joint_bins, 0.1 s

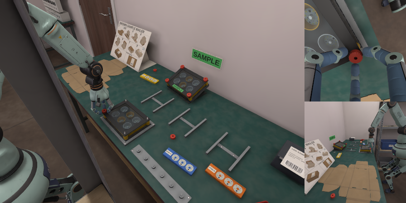R joints -9 22 119 -3 28 -109, 391 69 71, 1 0 -100, -51 86 0, 32, tips 0 -24 146, 21 12 146, -21 12 147. Torso joints 227. Base. Camera 161 -619 694, 48 59 -65, 75 -66 -4

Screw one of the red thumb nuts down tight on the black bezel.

128 128 128 129 128 84 56 128 129 128 127 127 128 130 127 128 128 128 128 128
